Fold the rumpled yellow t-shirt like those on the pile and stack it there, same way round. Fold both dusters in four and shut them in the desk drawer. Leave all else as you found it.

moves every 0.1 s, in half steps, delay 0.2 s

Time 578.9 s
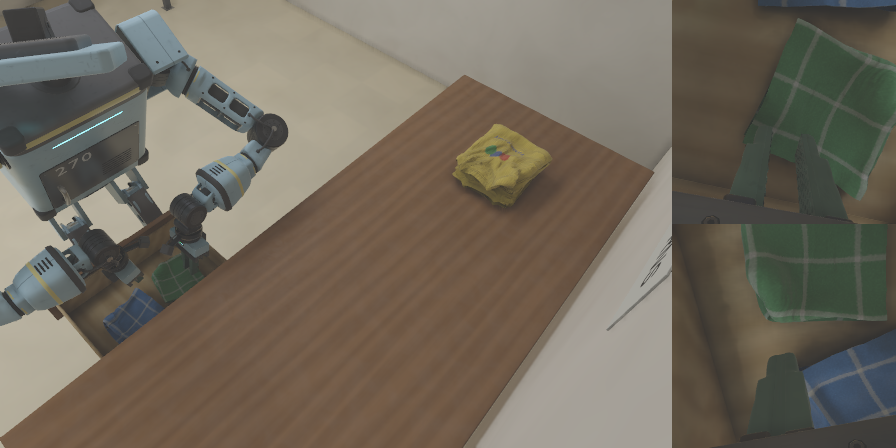C553 R376802422510598518572506431000e312741361 L410798433488597479426505567032e465736504

R506524425486506507500 L471432485490500508500
R508532432486506509500 L470428480487500513522e509482490
R509530447488504507500 L475440484487500511500e506484491
R507522465491502504500 L481456487492500508500
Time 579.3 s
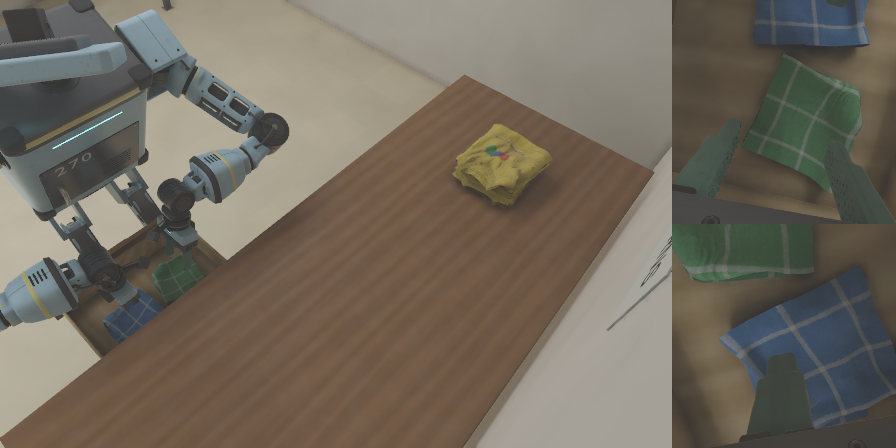C553 R377805405505600508569502428000e311737358 L404783430484595473426507567075e466732500

R504512483 L489476493
L496492499498500501500
hold
hold
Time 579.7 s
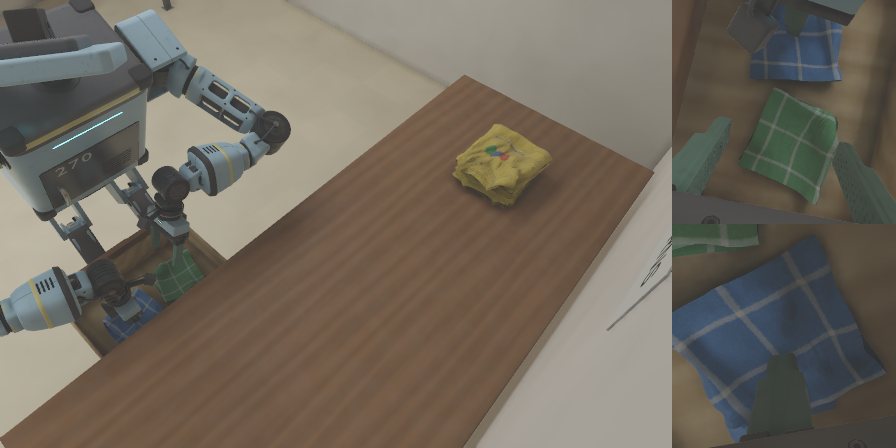C553 R378810398503600503568500427000e312737358 L401775428480593468425507566080e467731499

L500502500
R500504500
R500510500
R500512500
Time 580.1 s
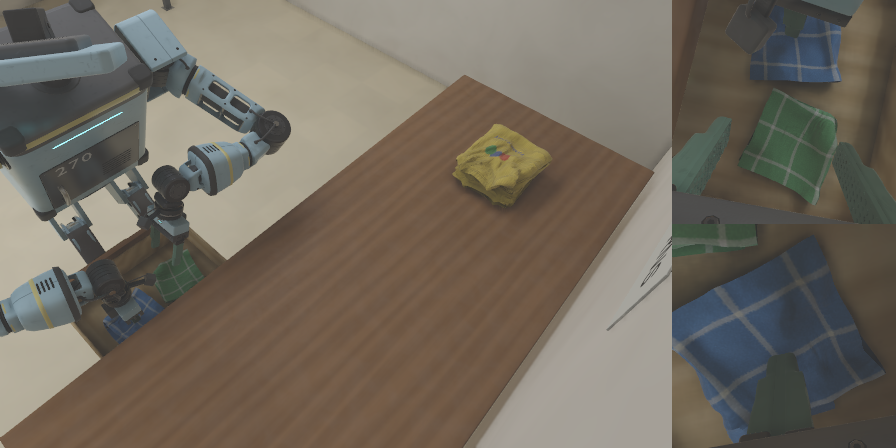C553 R378810398503600503568500427000e312738358 L401775428480592467425507566080e467731500

R500512500
R500512500
R500512500
R500510500
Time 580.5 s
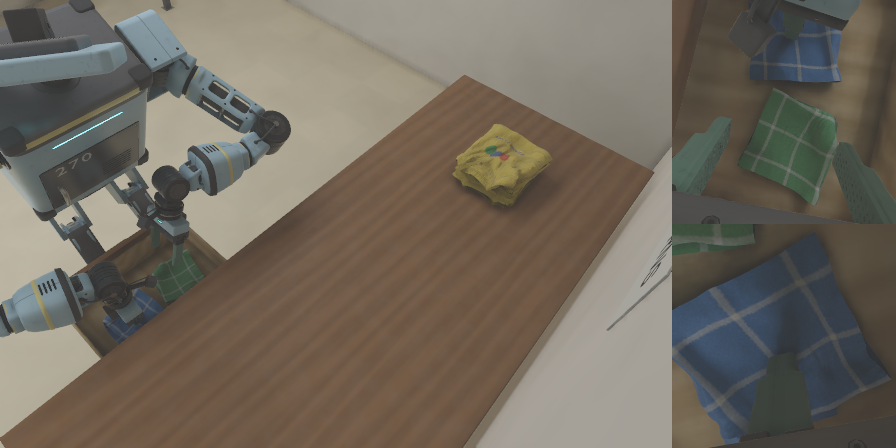C553 R378812398503600503568500427000e312739358 L401775428480592467425507566080e467731500

R500510500
R500508500
hold
hold
